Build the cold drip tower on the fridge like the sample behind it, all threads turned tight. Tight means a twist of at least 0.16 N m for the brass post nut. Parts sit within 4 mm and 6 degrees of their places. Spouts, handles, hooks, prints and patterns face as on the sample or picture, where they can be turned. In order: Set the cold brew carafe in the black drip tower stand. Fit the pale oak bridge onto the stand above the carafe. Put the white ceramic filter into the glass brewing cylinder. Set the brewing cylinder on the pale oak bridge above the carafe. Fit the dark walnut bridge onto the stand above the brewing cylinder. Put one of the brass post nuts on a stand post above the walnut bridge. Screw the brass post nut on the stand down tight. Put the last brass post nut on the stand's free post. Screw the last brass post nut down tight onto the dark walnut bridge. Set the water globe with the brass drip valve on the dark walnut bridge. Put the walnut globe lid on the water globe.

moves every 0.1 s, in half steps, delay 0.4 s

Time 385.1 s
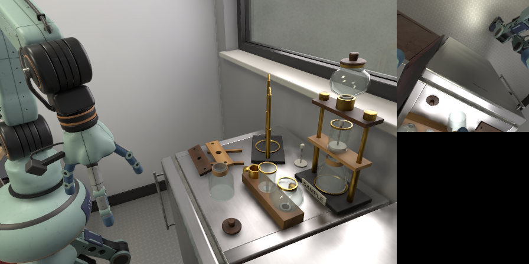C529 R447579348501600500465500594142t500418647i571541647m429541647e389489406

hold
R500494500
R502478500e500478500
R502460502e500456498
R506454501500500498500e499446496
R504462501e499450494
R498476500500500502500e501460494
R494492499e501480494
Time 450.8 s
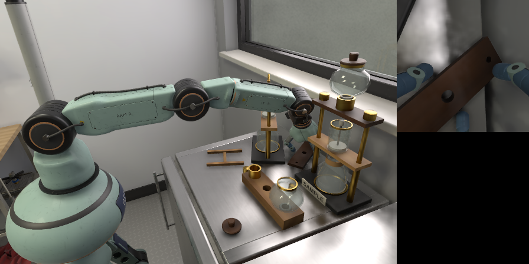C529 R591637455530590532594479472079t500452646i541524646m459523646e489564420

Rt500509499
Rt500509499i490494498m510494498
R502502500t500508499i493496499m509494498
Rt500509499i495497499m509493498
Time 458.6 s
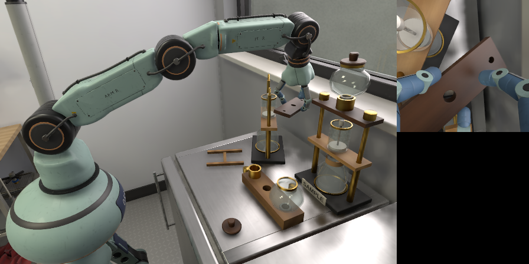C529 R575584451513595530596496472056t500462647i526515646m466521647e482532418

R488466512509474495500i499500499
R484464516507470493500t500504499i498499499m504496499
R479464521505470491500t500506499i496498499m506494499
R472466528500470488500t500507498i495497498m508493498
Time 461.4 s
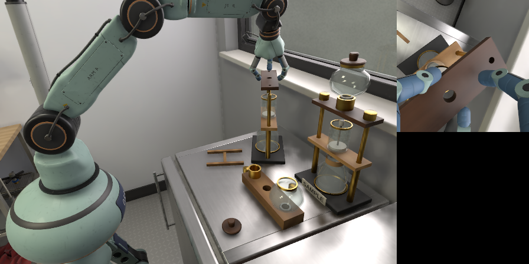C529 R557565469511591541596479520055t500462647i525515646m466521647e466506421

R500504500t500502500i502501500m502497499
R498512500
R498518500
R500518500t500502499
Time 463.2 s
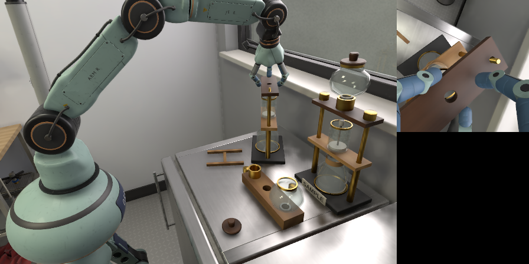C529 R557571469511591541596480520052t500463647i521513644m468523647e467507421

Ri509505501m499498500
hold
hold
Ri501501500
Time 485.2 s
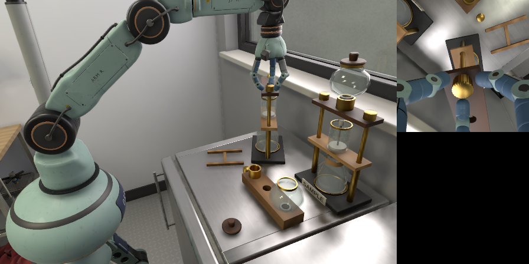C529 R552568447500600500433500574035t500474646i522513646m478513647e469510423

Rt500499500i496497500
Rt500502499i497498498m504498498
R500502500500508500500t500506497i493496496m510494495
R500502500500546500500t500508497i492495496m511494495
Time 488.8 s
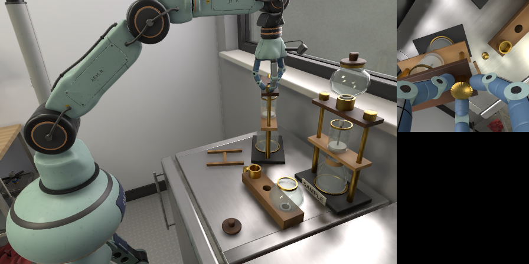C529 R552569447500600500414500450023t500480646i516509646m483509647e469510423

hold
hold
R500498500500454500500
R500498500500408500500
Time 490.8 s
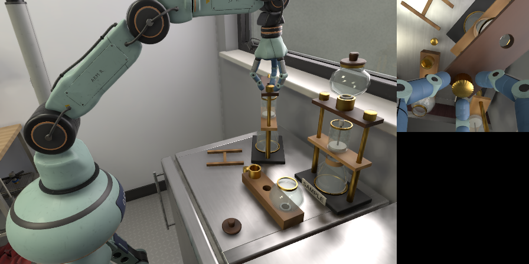C529 R552568447500600501599499513036t500474646i522513646m477513647e469510423

R500502502498390502500
R500502500498390500500t500505500i497498500m504498500
R500502500500390500500
R498502500500398500500t500505500i497498500m504498500
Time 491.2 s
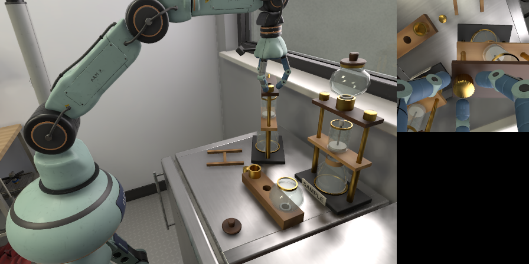C529 R552568447501600501557499582036t500474646i522513646m477513647e468509423

R500502500500438500500t500505500i496498500m504498500
R500500500500476500500t500505500m504498500
Rt500499500i496498500m505498500
Rt500499500m501500500
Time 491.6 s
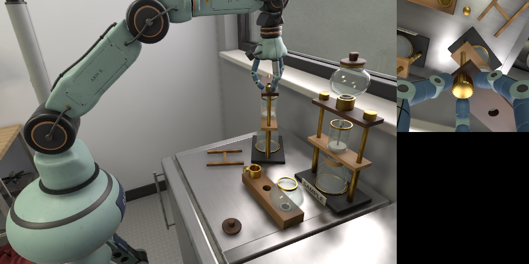C529 R552569447500600501479499598029t500478646i520512646m480511647e468510423

Rt500502499i501500500m502499499
R500502500500508500500t500507498i496498498m506496497
R500502500500546500500t500510497i491495496m511494495
R500500500500588500500t500508497
R500500500500606500500t500508497i491495496m510493495
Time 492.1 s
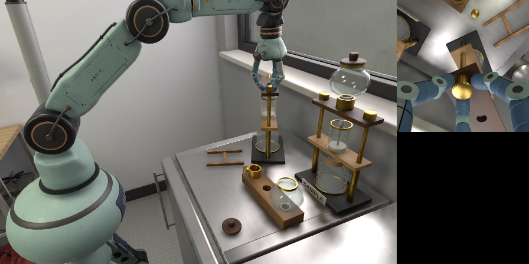C529 R552569447500600501460499592024t500480647i517510647m482510648e468510423

R500500500500610500500t500509496i490495495m511493494
R500500500500608500500i489494495m512492494
R500500500500610500500t500510495i488494494m512492493
R500498500500610500500
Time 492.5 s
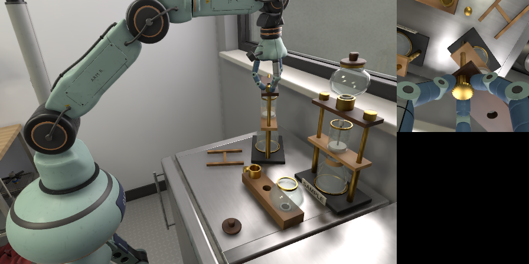C529 R552569447500600501494499600021t500482647i516509646m484510647e468510423

R502498500500610500500
R502498498500610498500m512492494
R500498498500610498500
R500498498502610498500
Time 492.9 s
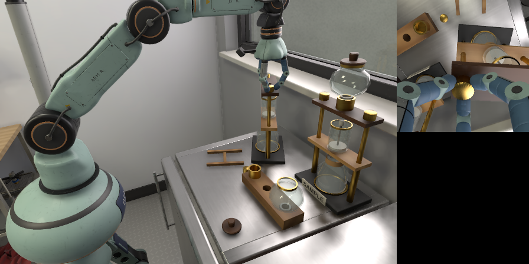C529 R552569447500600500570500572021t500482647i516509646m484510647e469510423

R500498498502610500500
R500498498500610500500
R500498498500608500500
R500498498500610500500
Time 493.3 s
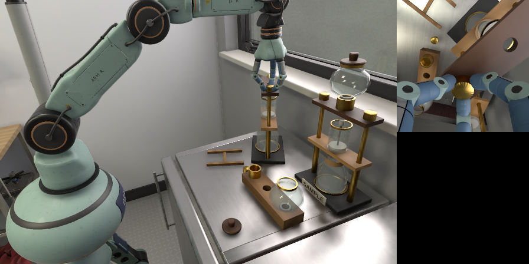C529 R552569447500600500600500497020t500482646i516509646m485510646e469510423

R500498498500610500500
R500498498500610500500
R500498498500610498500
R500498498500610498500
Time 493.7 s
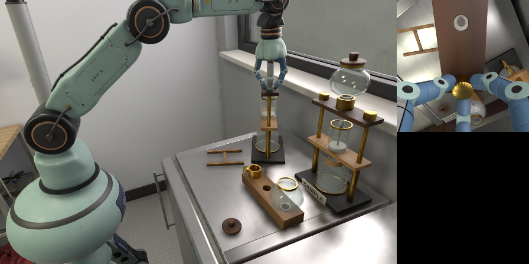C529 R552569447500600501565500424020t500482646i516509646m485510646e469510423

R498498498500610500500
R498498498500610500500i488496494m511493494
R500498498500602500500t500508497i491497496m508495496
R500498498500564500500t500503499i497499499m503498499
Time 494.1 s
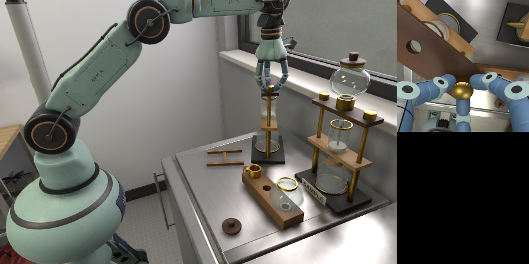C529 R552569447500600501487501401020t500482647i516509646m484509646e469510423

R498498498500522500500t500499500i502500500m500501500
Rt500497500i504501500m498502500
Rt500495500i505502500m496503500
Rt500494499i506503500m494503499
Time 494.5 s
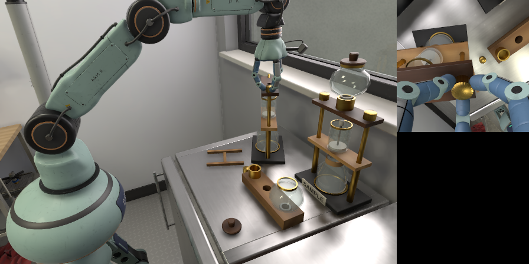C529 R552569447500600500419500441021t500482647i515509646m484509646e469510423

Ri504503501m495502500
Rt500498500m497501500
hold
hold
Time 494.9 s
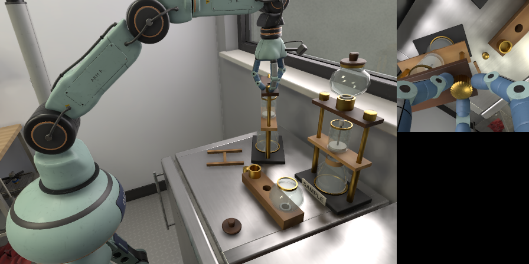C529 R552569447500600500414500450027t500478647i518510646m482511647e469510423

R500498500500454500500
R502498500500408500500
R502498500500394500500
R500498500500392500500
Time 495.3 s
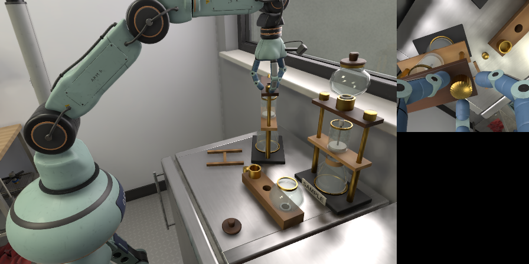C529 R552569447500600500414500450036t500474647i522513647m478513647e469510423

R500498500500394500500
R500500500500394500500
R500500500500390500500
R500500500500392500500
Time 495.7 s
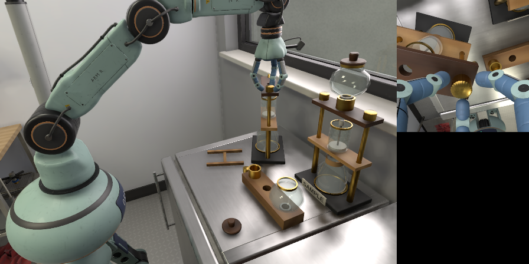C529 R552569447500600500462501407036t500474647i522513647m477513647e469510423

R500500500500392500500
R502500502498394502500
R502500502498392500500
R500502500500392500500
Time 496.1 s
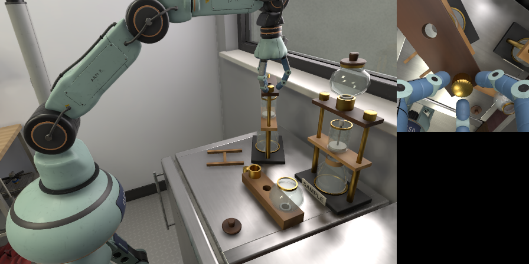C529 R552569447501600501542500409036t500474647i522513647m477513647e468510423

R498498500500394502500
R500500500500394502500
R500500500500394500500
R500500500500394500500
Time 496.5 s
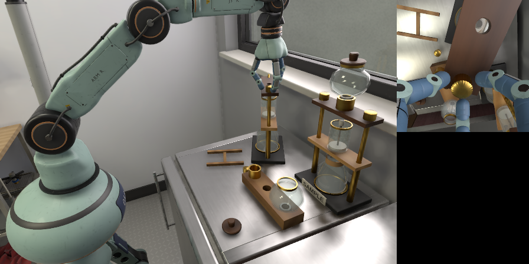C529 R552569447501600500595499469036t500474647i522513647m477513647e469510423

R498500500500392500500
R500500500500390500500
R500498500498392500500
R500500500498394500500
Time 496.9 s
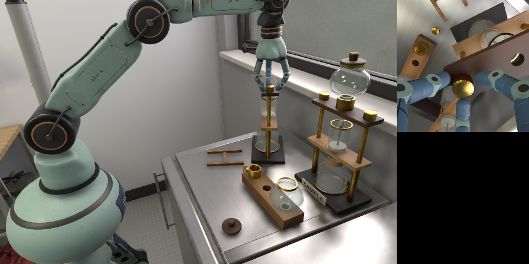C529 R552569447500600501588499547036t500474647i522513647m477513647e469510423

R498502500500392500500
R498500500500390500500
R500500500500394500500
R500500500500394500500
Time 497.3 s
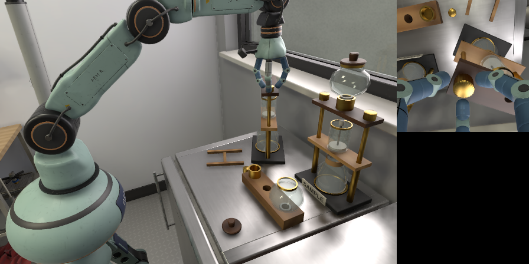C529 R552569447500600500515500599036t500474647i522513647m477513647e469510423

R500500500498392500500
R500500500498394500500t500506500i496497500m504498500
R500502500500390500500
R500502500500398500500t500506500i496497500m504498500
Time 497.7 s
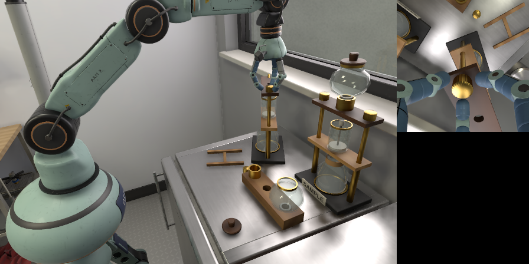C529 R552569447500600501437499578036t500474647i522513647m477513647e468510423

R500500500500438500500t500506500i495498500m504497500
R500500500500480500500t500501500i495498500m504497500
Rt500500499i495498500m504497500
Rt500503498i499499499m502499499
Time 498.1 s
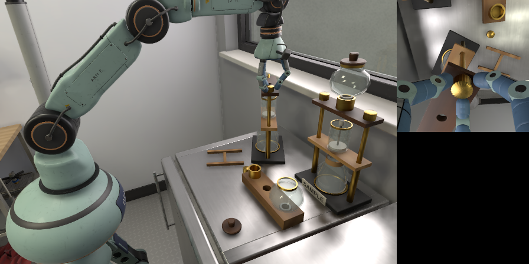C529 R552569447500600501402500518028t500479647i519511647m480511647e468510423

Rt500508497i495497497m506497497
R500502500500508500500t500512496i491495495m510495495
R500502500500544500500t500513495i488493493m513493493
R500500500500582500500i488493494
R498498500500600500500m512492493
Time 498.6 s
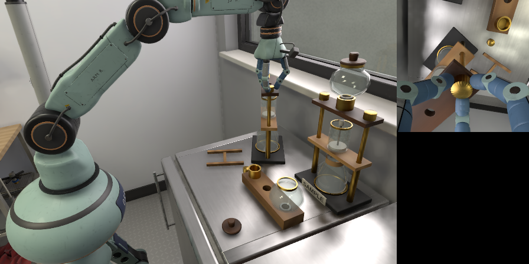C529 R552569447500600501400500500024t500479647i516509647m482510647e468509423

R498498500500604500500
R500498500500602500500
R500498500500604500500
R500498500500604500500
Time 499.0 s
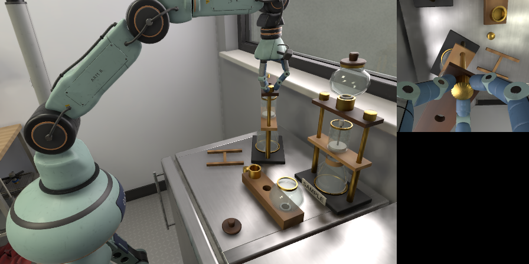C529 R552569447500600500405500532021t500482647i515509646m484510646e468510423

R500498500500606498500
R500500500500604498500m511491494
R500500500502604500500
R502498500502604500500
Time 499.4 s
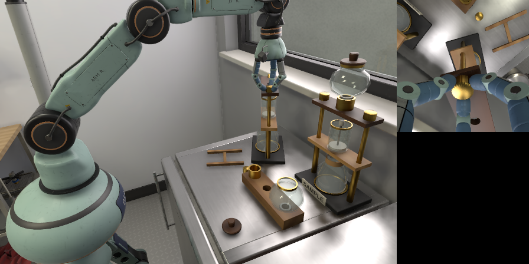C529 R552569447500600500456500590021t500482647i516509646m484510646e469510423

R502498500500604500500
R500498500500604500500i487495494m510490494
R500498498500604500500
R500498498500606500500t500508497i489498496m506491496
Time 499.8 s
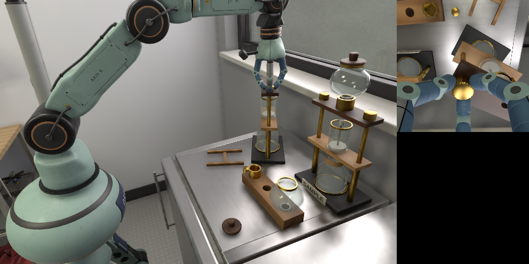C529 R552569447500600501533499594021t500482647i516509646m484510646e468510423

R502500498500604498500i487500496
R502500498500604498500t500509496i486501495m506488495
R500498500500598500500t500511496i483499493m508490495
R502498500500562500500t500511495i482498492
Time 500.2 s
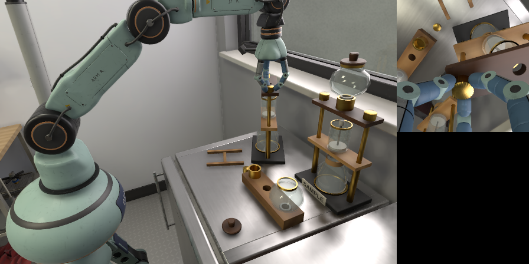C529 R552569447500600501591500542021t500482647i517506646m485511646e469510423

Ri483500492m510490494
Ri483502493
Ri482502493
Rt500512495i480501492m512488493
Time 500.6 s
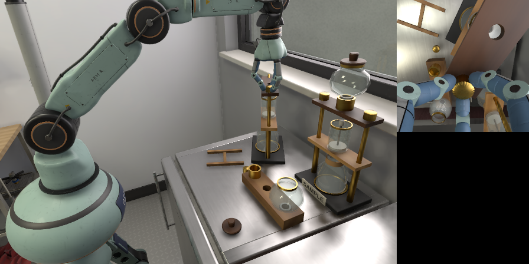C529 R552569447500600500595500467020t500482647i518506647m484509646e469510423

R502500498t500515493i476499489m515486490
R502502498502502500500i475499488m516486489
R502504498i475500488m516485489
R502504498500502500500
R502504498500508500500
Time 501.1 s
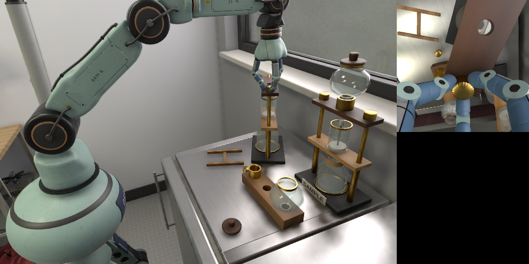C529 R552569447500600500591500459020t500483647i517505646m484509646e469510423

R502504498500516500500
R502504498500520500500i475501488m515485490
R502506498500520500500
R502506498500520500500t501514493i474502488
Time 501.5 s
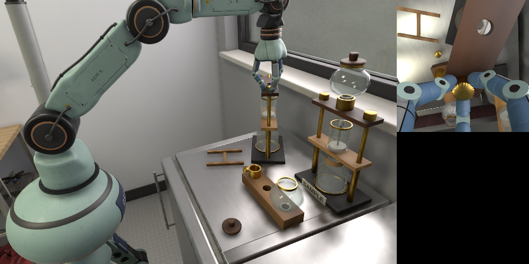C529 R552570447500600501591500458019t500483647i517505646m484509646e469510423

R501506496500520500500
R501506496500514500500
Rt501514493m514483490
hold
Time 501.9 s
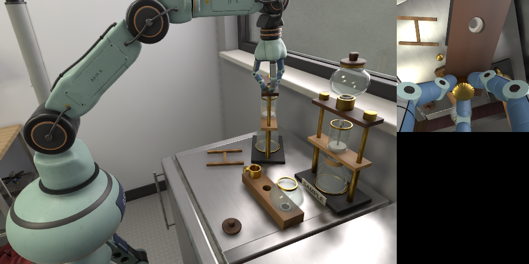C529 R552570447501600501584500446019t500483647i517505646m484510646e469510423

hold
R502506498498488502500
R502506498498474502500t501511495i480498491m511486493
R501504496500474500500t500504499i493500498m504495498
R501502496500478500500t500499500i501500500m500501500
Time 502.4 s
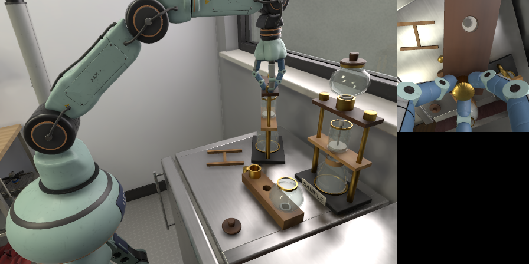C529 R552570447501600501580500439020t500483646i517506646m485510646e468509423

R501500496t500497500i503502500m498503500
R502498498500496500500t500495500i504502500m497504500
R500496498t500491499i506507500m492505500
Rt500491499i505507500m495502500
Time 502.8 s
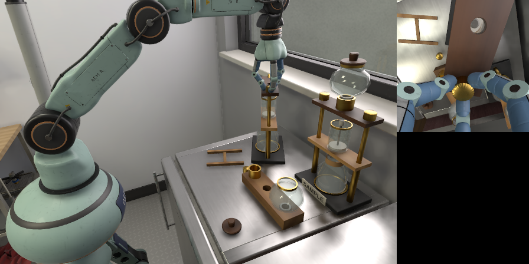C529 R552570447501600501587500451020t500483647i517506646m484509646e469510423

Rt500495499i503505500
Rt500499500i500502500m499500500
R500498500
R500488500t500501500
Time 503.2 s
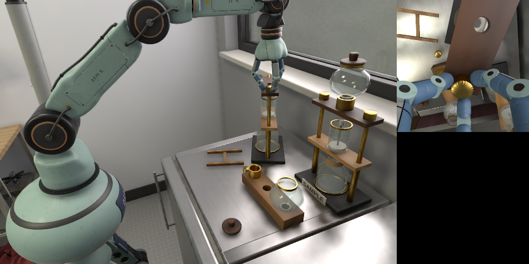C529 R552569447501600501590500456030t500477647i521508646m481513646e469510423

R500476500500498500500t500501500
R498470500500490500500
R496470501498482498500
R486478502497474496500
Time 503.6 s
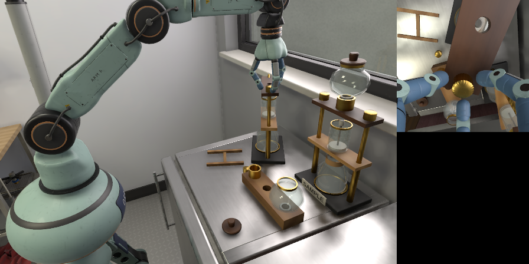C529 R552569447501600501590500456038t500472646i524513646m477514646e468510423

R476490503497466494500
R462502503497464494500
R450516505495464495500
R442532504495462495500
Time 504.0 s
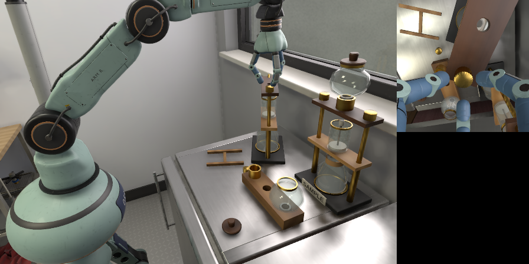C529 R552563447501600500593499463038t500473646i523513646m477514646e468509423

R437544501495462497500
R440556492495464497500
R447570485495464497500
R458584476493464497500
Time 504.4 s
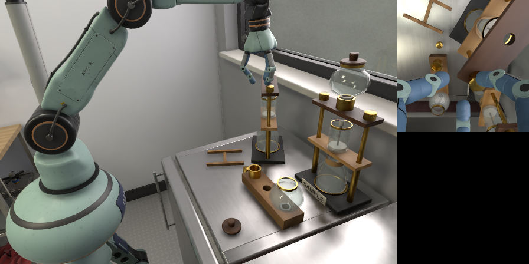C529 R542565448507600498599493492038t500473646i523513646m477514646e454495422

R469592468493466497500
R479598467495466497500
R488602469493468497500
R498604474493470497500
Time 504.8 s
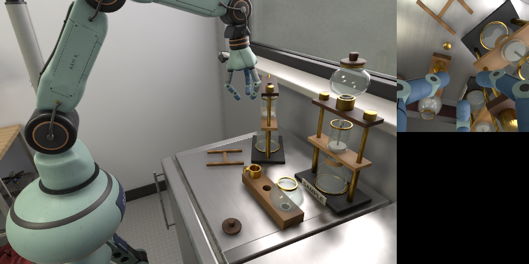C529 R531576446510599497598490517038t500473646i523513646m477514646e447489420

R505606479493470497500
R510606482493472497500
R512602486495474497500
R509588491495478497500
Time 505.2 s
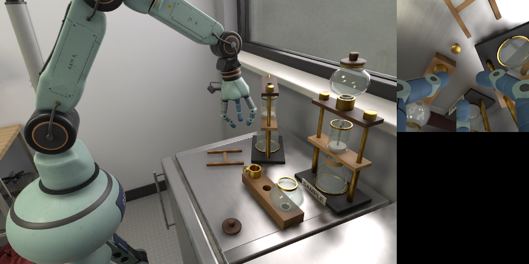C529 R527600438515599495589489545038t500473646i523513646m477514646e450491419

R507572493495482497500
R503550495498488498500
R502532498500494498500
R500514500
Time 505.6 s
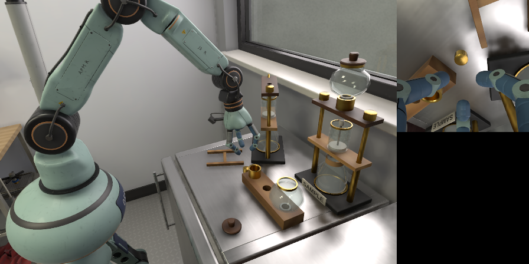C529 R529621435518598495579489561038t500473646i523513646m477514646e459499421

R500504500
hold
hold
R500508500
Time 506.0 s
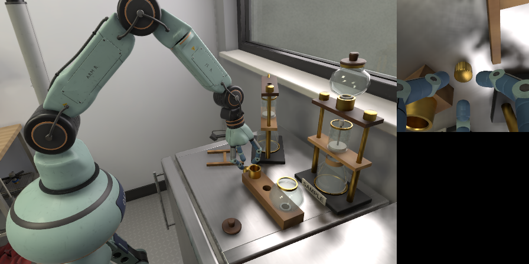C529 R530633434520598494572489569038t500473646i523513646m477514646e465505422

R500516500
R500522502500500502500
R500524502t500504500i496498500m503498500
R500522500
R500514500t500504500
